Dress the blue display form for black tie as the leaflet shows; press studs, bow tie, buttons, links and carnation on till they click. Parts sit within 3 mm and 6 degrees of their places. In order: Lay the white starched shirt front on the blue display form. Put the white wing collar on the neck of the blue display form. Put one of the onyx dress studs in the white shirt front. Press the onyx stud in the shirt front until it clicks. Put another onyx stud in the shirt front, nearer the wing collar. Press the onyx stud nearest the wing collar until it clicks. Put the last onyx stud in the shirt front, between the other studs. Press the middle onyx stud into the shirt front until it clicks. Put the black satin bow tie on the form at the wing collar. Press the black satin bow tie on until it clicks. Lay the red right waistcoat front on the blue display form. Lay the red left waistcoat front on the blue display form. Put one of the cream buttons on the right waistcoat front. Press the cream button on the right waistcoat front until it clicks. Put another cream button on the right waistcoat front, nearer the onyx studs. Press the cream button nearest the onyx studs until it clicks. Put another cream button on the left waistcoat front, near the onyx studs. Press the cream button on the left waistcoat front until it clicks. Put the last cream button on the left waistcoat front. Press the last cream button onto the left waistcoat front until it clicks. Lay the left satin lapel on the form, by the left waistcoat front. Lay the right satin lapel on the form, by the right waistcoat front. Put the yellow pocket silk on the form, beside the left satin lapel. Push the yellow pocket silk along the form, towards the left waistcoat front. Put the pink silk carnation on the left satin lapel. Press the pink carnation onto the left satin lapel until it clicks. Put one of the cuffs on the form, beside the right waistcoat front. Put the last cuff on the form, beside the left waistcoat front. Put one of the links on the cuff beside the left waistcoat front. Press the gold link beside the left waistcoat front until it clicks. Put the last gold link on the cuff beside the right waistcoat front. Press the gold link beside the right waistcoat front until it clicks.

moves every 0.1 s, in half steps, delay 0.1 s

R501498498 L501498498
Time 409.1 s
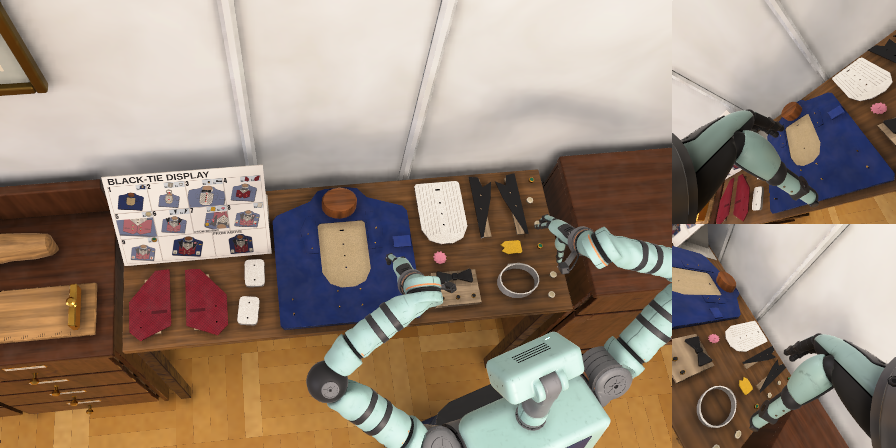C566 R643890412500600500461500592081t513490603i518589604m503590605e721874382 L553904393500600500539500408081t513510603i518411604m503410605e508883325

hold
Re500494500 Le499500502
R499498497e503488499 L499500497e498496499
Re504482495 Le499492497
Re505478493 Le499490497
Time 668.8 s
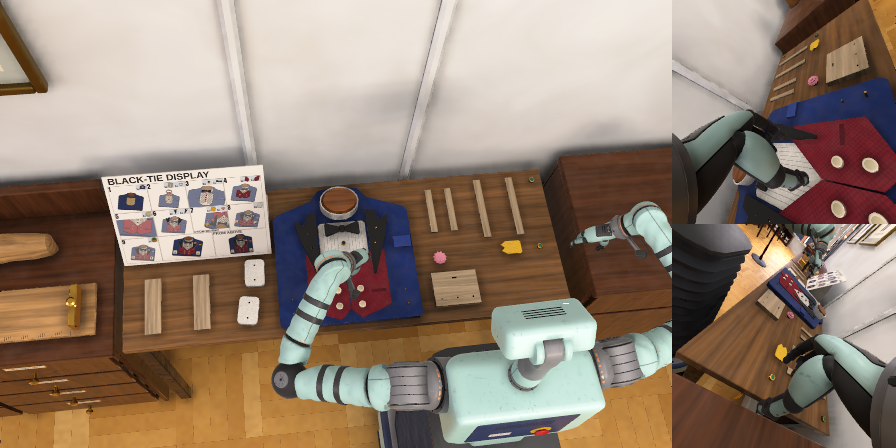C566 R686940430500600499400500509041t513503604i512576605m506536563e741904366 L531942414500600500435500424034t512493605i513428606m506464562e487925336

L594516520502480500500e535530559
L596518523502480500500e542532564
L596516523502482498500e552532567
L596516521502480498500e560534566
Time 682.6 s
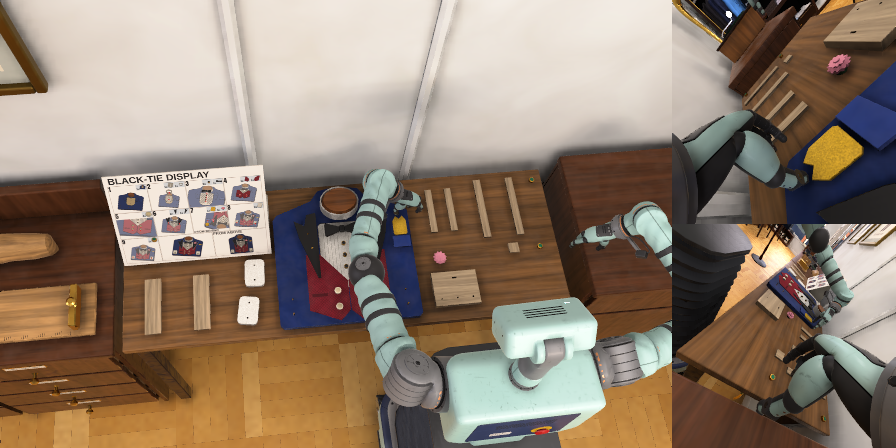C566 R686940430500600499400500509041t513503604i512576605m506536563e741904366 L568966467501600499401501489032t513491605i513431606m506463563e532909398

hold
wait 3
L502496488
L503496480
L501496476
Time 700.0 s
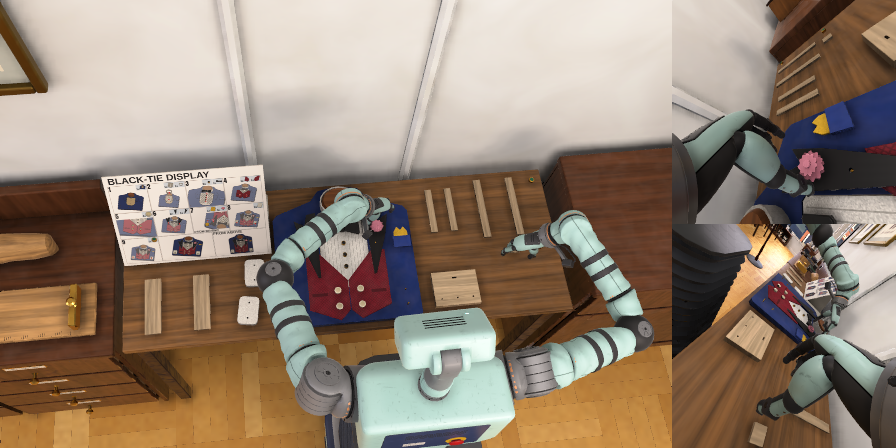C566 R638940423500600499401500510041t513503604i512576605m506536563e692904359 L545954457504600500417504444048t513503605i513421606m506464562e475903391

L412502461500514500500t500498500i500499500
L406506462498516500500
L404506460498518500500
L404504458500516502500
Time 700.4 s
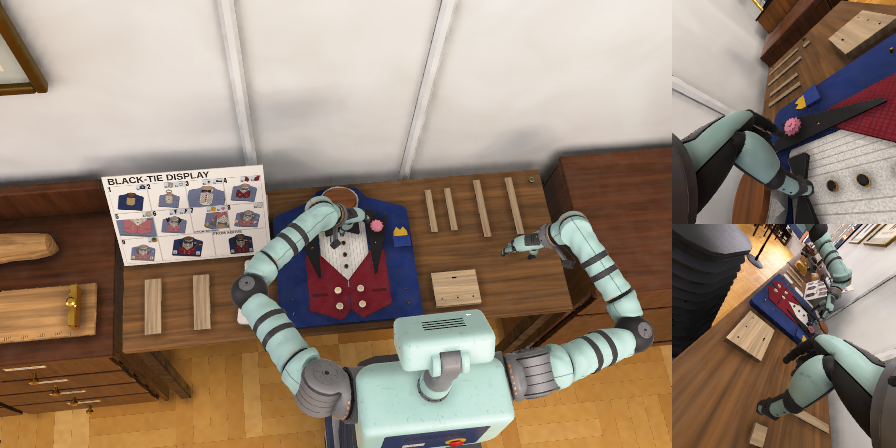C566 R637940423500600499401500510041t513503604i512576605m506536563e692904359 L526955448504600501412504454048t513502604i513420606m506464562e460903383

L404504458500516502500
L404502458498518502500
L404500458498518502500
L404500460500516500500
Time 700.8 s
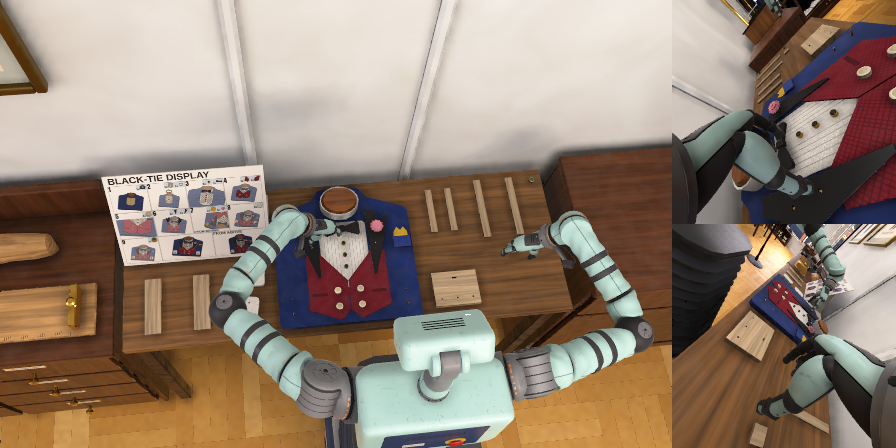C566 R637940423500600499401500510041t513503604i512576605m506536563e692904359 L505956440503600501406503465047t513502604i513420606m506464562e448904371

L404498460500516500500
L404498460500516502500e471486460
L408498461500516502500e476484467
L414498461498516502500
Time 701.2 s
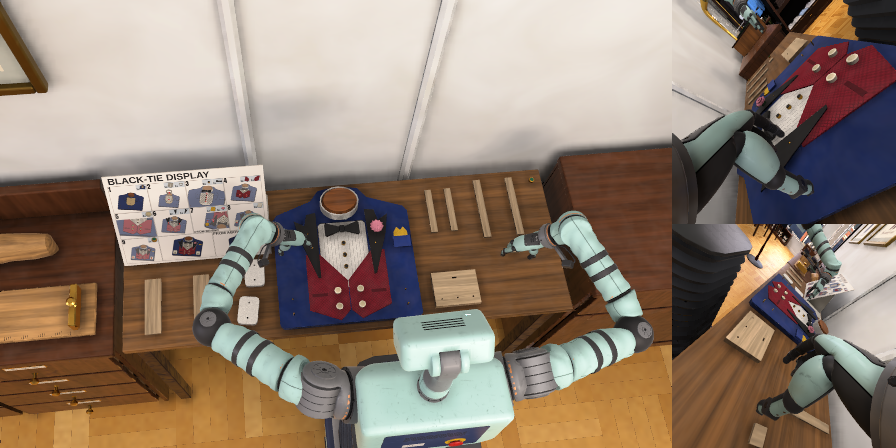C566 R637940423500600499401500510041t513503604i512576605m506536563e692904359 L484957431502600501403503476047t513502604i513420606m506464562e440902360

L422500464498514500500
L427504469500514500500
L439516474500512502500
L450526478500508502500
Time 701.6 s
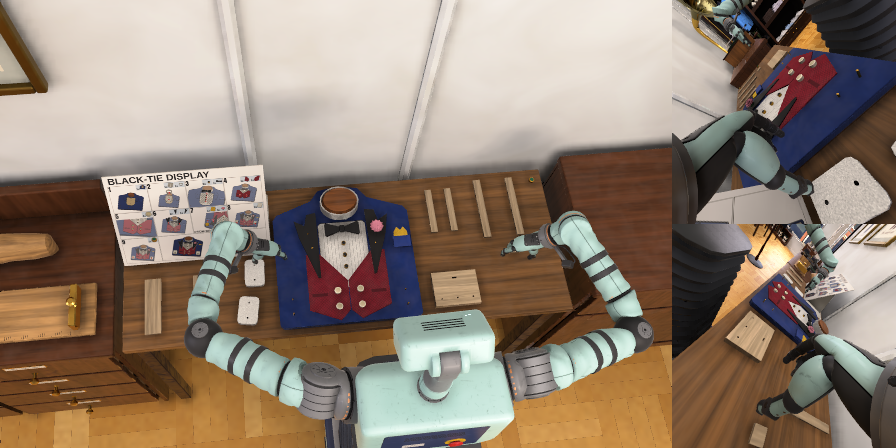C566 R637940423500600499401500510041t513503604i512576605m506536563e692904359 L469957425503600501401503486047t513502604i513420606m506464562e436900353

L462526481500506502500
L470524484500506502500
L475518489500504500500
L483514490500504500500
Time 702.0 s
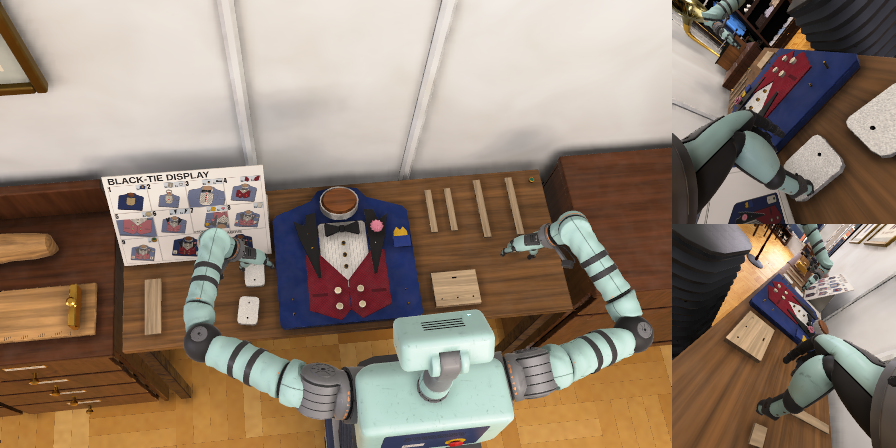C566 R637940423500600499401500510041t513503604i512576605m506536563e692904359 L460963421502600501400502491047t513502604i513420606m506464562e435903351

L491506493
L494500497
L498498498
hold
